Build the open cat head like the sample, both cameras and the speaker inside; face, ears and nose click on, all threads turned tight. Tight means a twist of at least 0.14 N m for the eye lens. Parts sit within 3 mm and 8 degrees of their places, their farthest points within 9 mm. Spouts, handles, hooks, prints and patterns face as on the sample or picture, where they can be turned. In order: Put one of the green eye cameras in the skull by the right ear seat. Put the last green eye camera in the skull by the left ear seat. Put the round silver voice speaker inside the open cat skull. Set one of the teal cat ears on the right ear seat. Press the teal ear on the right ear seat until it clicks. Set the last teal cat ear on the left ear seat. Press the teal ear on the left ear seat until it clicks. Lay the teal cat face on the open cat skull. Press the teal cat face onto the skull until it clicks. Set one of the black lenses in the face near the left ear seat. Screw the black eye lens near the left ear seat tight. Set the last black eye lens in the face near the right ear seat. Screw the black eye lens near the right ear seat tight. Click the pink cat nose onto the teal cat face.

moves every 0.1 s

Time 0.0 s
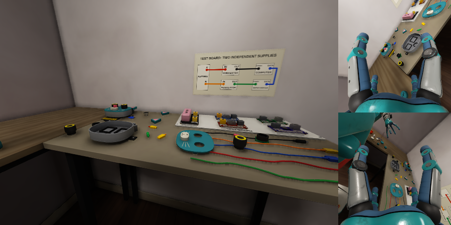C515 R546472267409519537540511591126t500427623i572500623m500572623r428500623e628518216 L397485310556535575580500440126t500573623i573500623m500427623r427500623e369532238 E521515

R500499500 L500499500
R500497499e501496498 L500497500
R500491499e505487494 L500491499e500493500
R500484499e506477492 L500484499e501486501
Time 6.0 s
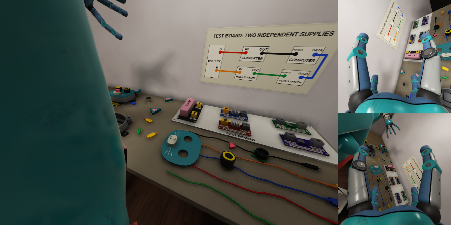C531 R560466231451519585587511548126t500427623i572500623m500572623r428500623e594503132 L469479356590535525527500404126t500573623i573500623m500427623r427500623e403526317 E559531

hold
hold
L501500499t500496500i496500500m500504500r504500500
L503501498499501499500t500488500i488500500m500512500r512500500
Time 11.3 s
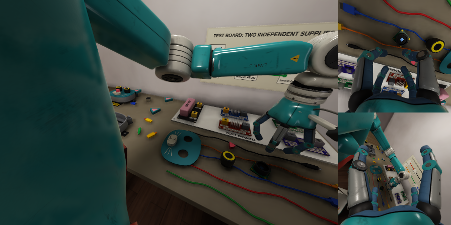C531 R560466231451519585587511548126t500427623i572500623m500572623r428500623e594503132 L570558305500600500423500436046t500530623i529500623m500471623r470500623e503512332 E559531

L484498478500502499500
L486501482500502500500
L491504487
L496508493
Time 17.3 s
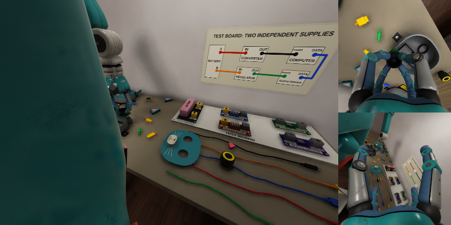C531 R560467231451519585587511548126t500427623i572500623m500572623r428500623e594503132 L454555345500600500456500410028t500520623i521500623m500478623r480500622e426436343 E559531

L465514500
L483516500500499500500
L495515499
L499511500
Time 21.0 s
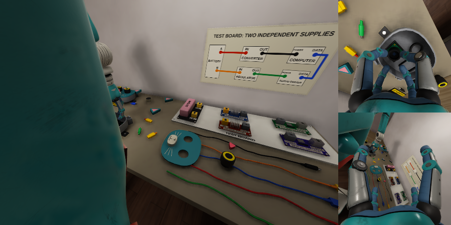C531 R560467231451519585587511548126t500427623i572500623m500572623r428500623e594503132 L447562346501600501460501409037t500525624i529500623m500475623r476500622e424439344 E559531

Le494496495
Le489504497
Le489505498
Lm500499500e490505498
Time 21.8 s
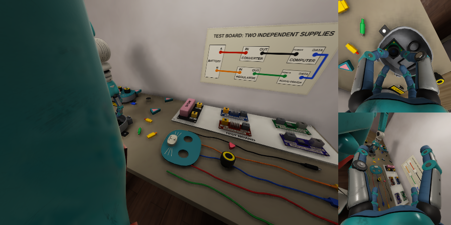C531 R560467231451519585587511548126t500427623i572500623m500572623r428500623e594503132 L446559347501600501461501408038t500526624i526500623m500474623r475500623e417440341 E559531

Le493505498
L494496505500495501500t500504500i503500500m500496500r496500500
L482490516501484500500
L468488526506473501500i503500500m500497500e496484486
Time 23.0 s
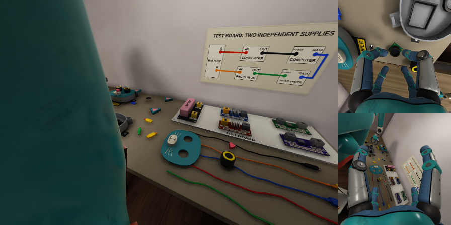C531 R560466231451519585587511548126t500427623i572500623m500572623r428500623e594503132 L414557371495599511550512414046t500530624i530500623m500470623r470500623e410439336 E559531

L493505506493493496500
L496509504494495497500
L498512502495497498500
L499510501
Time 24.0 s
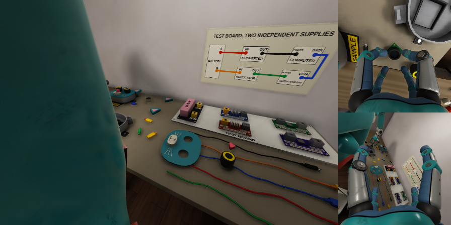C531 R560467231451519585587511548126t500427623i572500623m500572623r428500623e594503132 L412563373499600501558501418046t500530624i530500623m500470623r470500623e410446339 E559531

L499503500
L499509500
L499515500
L499517500500500499500
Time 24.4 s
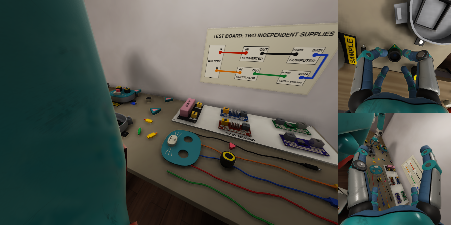C531 R560467231451519585587511548126t500427623i572500623m500572623r428500623e594503132 L412567373499600501558501418046t500530624i530500623m500470623r470500623e411448342 E559531

L499515499
L499510500
hold
L500500500
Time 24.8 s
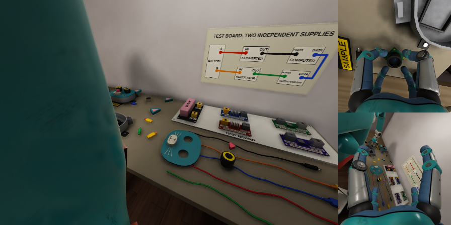C531 R560467231451519585587511548126t500427623i572500623m500572623r428500623e594503132 L412572373500600501558501418046t500530624i530500623m500470623r470500623e413452344 E559531

hold
Lt500494500i495500500m500506500r505500500
hold
Lt500494500i495500500m500506500r505500500
Lt500494500i495500500m500506500r505500500
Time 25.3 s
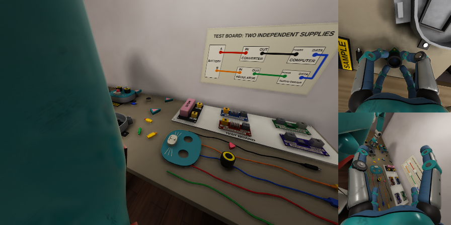C531 R560467231451519585587511548126t500427623i572500623m500572623r428500623e594503132 L412572373500600501558501418035t500524624i525500623m500475624r475500623e413452344 E559531

Lt500494500i495500500m500506500r505500500
Li495500500m500501500r505500500
Lt500499499i495500500m500501499r501500500
Lt500492496i491500496m500512495r510500496
Lt500485493i483500491m500522490r519500491
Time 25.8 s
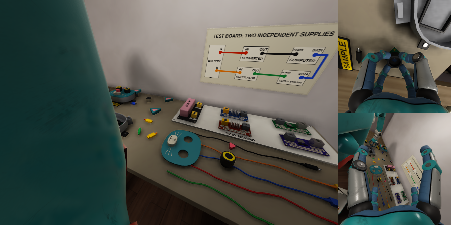C531 R560467231451519585587511548126t500427623i572500623m500572623r428500623e594503132 L412572373500600501558501418030t500521624i521500623m500478624r478500624e413452344 E559531

Lt500480490i476500486m500528485r526500485
Li477500487r525500486
hold
Lt500482491r524500487
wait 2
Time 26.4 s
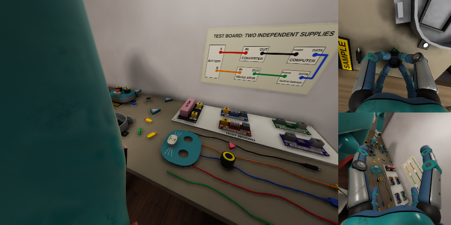C531 R560467231451519585587511548126t500427623i572500623m500572623r428500623e594503132 L412572373500600501558501418028t500520623i520500623m500478623r479500623e413452344 E559531

L500492499
L500484499501499501500
L503474495504497502500
L507469490506493502500
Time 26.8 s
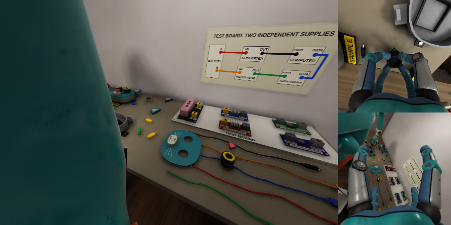C531 R560467231451519585587511548126t500427623i572500623m500572623r428500623e594503132 L413564371498600505560505420028t500520623i520500623m500478623r479500623e411447341 E559531

L514471484506488501500
L521477479505484500500
L525483475502481499500
L529490470497477497500
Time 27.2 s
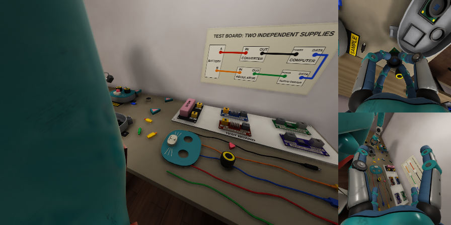C531 R560467231451519585587511548126t500427623i572500623m500572623r428500623e594503132 L422556362498600509578507437028t500520623i520500623m500478623r479500623e412436335 E559531

L529498469494477496500
L523505476494482497500
L514510485496489498500
L506512493498495499500
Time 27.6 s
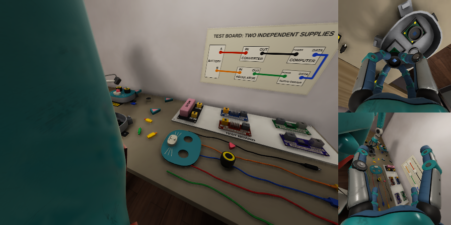C531 R560467231451519585587511548126t500427623i572500623m500572623r428500623e594503132 L431559353501600501590500456028t500520623i520500623m500478623r479500623e413436336 E559531

L501511498
L500509500
L500506500
hold
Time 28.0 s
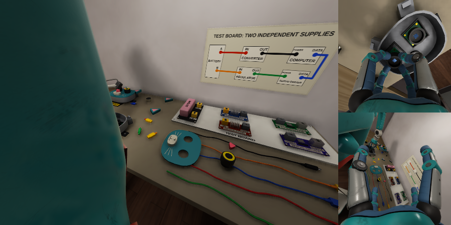C531 R560467231451519585587511548126t500427623i572500623m500572623r428500623e594503132 L431562353501600501590500456028t500520623i520500623m500478623r479500623e414440339 E559531

hold
hold
L499501500
L500505500
L500507500
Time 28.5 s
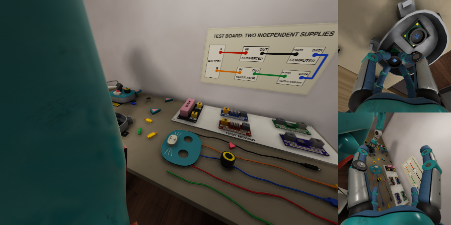C531 R560467231451519585587511548126t500427623i572500623m500572623r428500623e594503132 L431564353501600501590499456028t500520623i520500623m500478623r479500623e414442340 E559531

L500508500500499500500
L500507500
L500506499
L499504500
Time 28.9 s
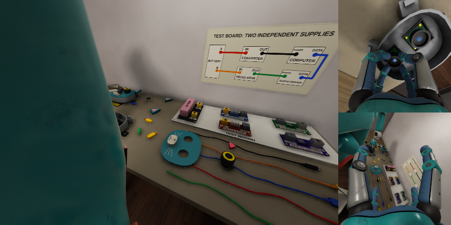C531 R560467231451519585587511548126t500427623i572500623m500572623r428500623e594503132 L431568353501600501590499457028t500520623i520500623m500478623r479500623e414445342 E559531

L499503500
hold
Lm499526486
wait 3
Lt500486493i483500491m499520490r519500491
Lt500495498i494500498m500507498r507500498
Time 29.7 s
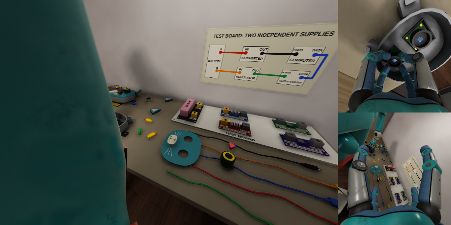C531 R560467231451519585587511548126t500427623i572500623m500572623r428500623e594503132 L431568353501600501590500457028t500520623i521500623m500478623r479500623e414446342 E559531

Lt500501500i501500500m500499500r499500500
Lt500502500i502500500m500498500r498500500
Lt500503500i503500500m500497500r497500500
Lt500503500i503500500m500496500r497500500
Lm500495500
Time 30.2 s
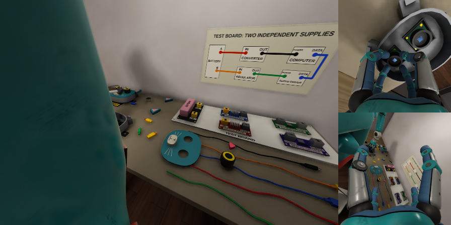C531 R560467231451519585587511548126t500427623i572500623m500572623r428500623e594503132 L431568353501600501590500457034t500524624i524500623m500477623r475500623e414446342 E559531

Li501500500m500495500r499500500
Lm500495500
Lm500495500
L499499500m500495501
L499494500m500494501
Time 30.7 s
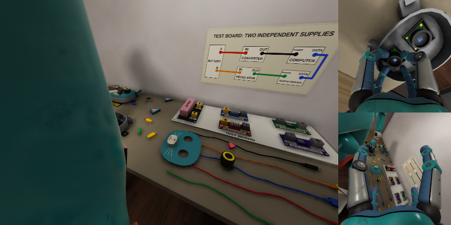C531 R560467231451519585587511548126t500427623i572500623m500572623r428500623e594503132 L431568353501600501590500457037t500525624i525500623m500475622r474500623e414446342 E559531

L500487500
L502479501501501500500t500501500m500498501
L504474505502502500500t500504500i503500500m500499500r497500500
L511476516505506501500i504500500m500501500
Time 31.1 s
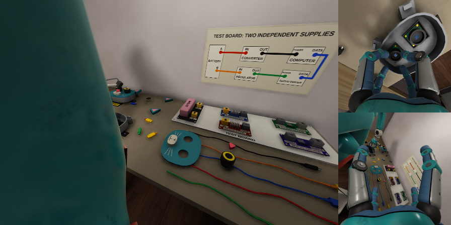C531 R560467231451519585587511548126t500427623i572500623m500572623r428500623e594503132 L432560354501600503590501456043t500526624i526500623m500470624r474500623e414439338 E559531

L517482527509509502500t500503499
L521489533515510503500
L522495534519511504500
L524498535520512503500
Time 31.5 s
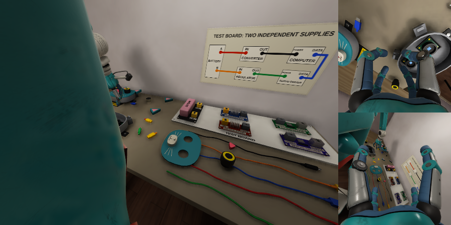C531 R560467231451519585587511548126t500427623i572500623m500572623r428500623e594503132 L440555367497597522582515445045t500529623i529500623m500471623r471500624e414439339 E559531

L528498542517513502500
L531498549512515502500
L532500550503516503500
L531501549495515503500
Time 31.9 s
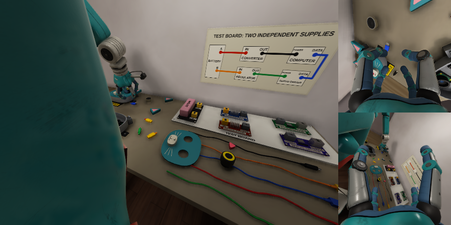C531 R560467231451519585587511548126t500427623i572500623m500572623r428500623e594503132 L453555388501592538568528432045t500529623i529500623m500471623r471500624e416448345 E559531

L527500544490513503500
L524500539487512503500
L523502534485511502500
L520506531482510502500
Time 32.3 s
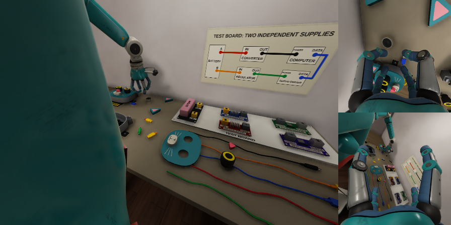C531 R560467231451519585587511548126t500427623i572500623m500572623r428500623e594503132 L464556405502598521554517418045t500529623i529500623m500471623r471500624e422461352 E559531

L516509525482509502500
L510511514488506501500
L503511505494502501500
L499509501
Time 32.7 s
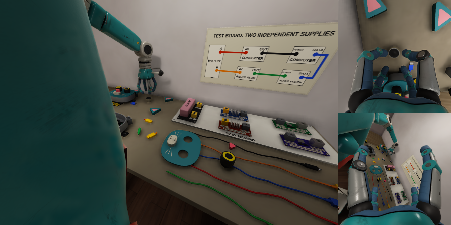C531 R560467231451519585587511548126t500427623i572500623m500572623r428500623e594503132 L469561411500600502547501412045t500529623i529500623m500471623r471500624e432475357 E559531

L498506500500500500500
L498503500
hold
hold
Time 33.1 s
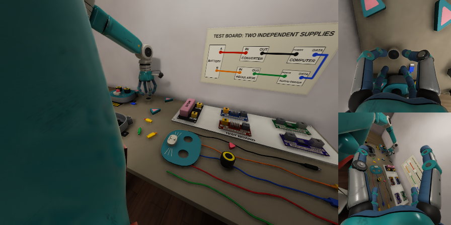C531 R560467231451519585587511548126t500427623i572500623m500572623r428500623e594503132 L469563411500600501547501412045t500529623i529500623m500471623r471500624e433476358 E559531

L499503500
L499508501
L499514501
L499517501
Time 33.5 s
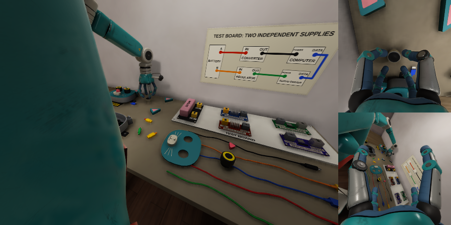C531 R560467231451519585587511548126t500427623i572500623m500572623r428500623e594503132 L469568412500600501547501412045t500529623i529500623m500471623r471500624e434479358 E559531

L499514501
L499509500
L499504500
hold
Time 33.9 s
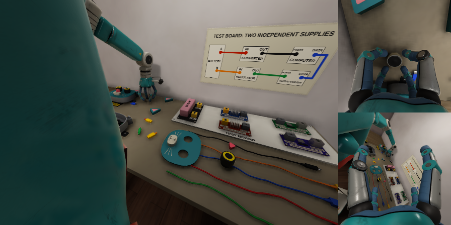C531 R560467231451519585587511548126t500427623i572500623m500572623r428500623e594503132 L468572412500600502547501412045t500529623i529500623m500471623r471500624e436482358 E559531

hold
Lt500496500i496500500m500505500r505500500
Li495500500m500506500r506500500
Lt500496500i495500500m500506500r506500500
Lt500496500i495500500m500506499r506500499
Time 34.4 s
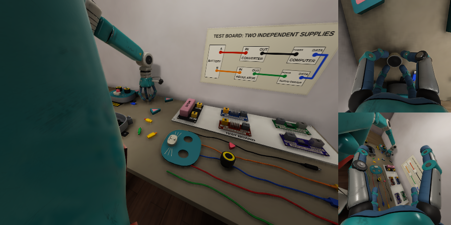C531 R560467231451519585587511548126t500427623i572500623m500572623r428500623e594503132 L468571412500600502547501412036t500526623i525500623m500476623r476500624e436482358 E559531

Lt500496500i495500500m500506499r506500499
Lt500496500i495500500m500505500r506500500
Lt500499500i498500500m500501500r501500500
Lt500495498i491500496m500508496r509500496
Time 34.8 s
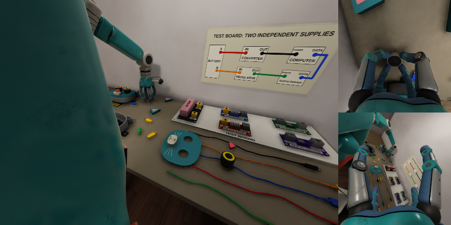C531 R560467231451519585587511548126t500427623i572500623m500572623r428500623e594503132 L468571412500600502547501412031t500523623i523500624m500479624r479500624e436482358 E559531

Lt500490495i484500492m500516492r516500492
Lt500487493i479500489m500520489r520500489
Lt500487494i480500490m500518491
hold
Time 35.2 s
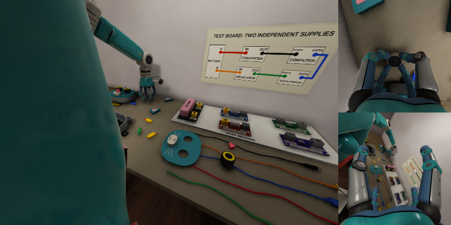C531 R560467231451519585587511548126t500427623i572500623m500572623r428500623e594503132 L468571412500600502547501412028t500522622i521500623m500481622r480500623e436482358 E559531

Lr518500491
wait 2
L500491499
L499483499502500500500
L496473494506500500500
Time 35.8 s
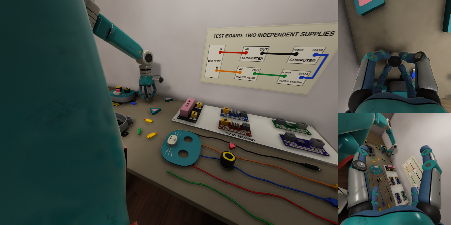C531 R560467231451519585587511548126t500427623i572500623m500572623r428500623e594503132 L469568412500600503547502412028t500522622i521500623m500481622r480500623e434480358 E559531

L492467485510501499500
L486468474514501499500
L482473464515502500500
L479480456514502501500
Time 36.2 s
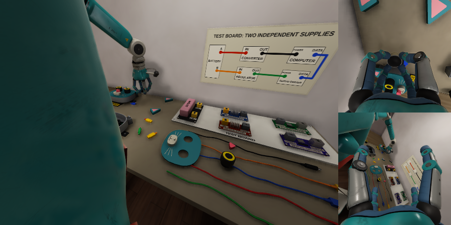C531 R560467231451519585587511548126t500427623i572500623m500572623r428500623e594503132 L464557405501598519546516413028t500522622i521500623m500481622r480500623e422460352 E559531

L476488449513502502500
L474494443509503502500
L474497439502503503500e488471480
L473498440493502504500
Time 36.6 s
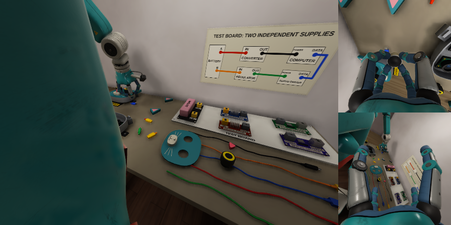C531 R560467231451519585587511548126t500427623i572500623m500572623r428500623e594503132 L452553379499594534541531414028t500522622i521500623m500481622r480500623e415444342 E559531

L474500447483502503500
L475501452475503502500
L477501452475503500500
L476501447480503499500e497489490
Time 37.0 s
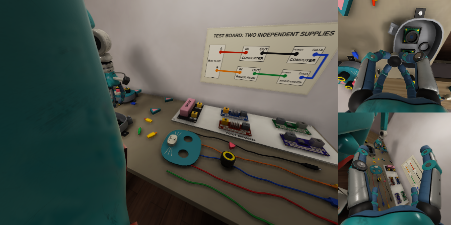C531 R560466231451519585587511548126t500427623i572500623m500572623r428500623e594503132 L442553356497600505537506407028t500522622i521500623m500481622r480500623e414436337 E559531

L477505451488502499500
L482510462494502500500
L488514476
L495516490
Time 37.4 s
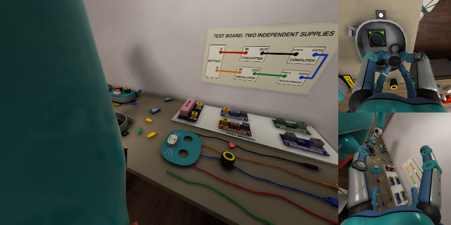C531 R560466231451519585587511548126t500427623i572500623m500572623r428500623e594503132 L434558340497600493534495406028t500522622i521500623m500481622r480500623e414436336 E559531

L498515497
L499511499
L500506500
hold
